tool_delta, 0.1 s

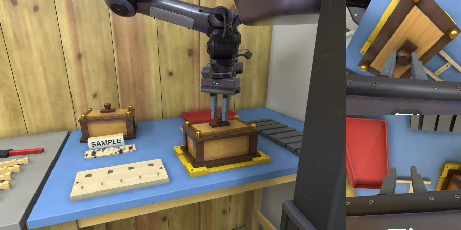R 240 181 940, 0 100 0, 39 0 -92, 27. L 140 207 656, 0 100 0, -75 0 66, 27. Base. Camera 351, -1 29 96, 100 4 0

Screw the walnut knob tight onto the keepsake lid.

R500500500 L500500502500500558490 B500500500
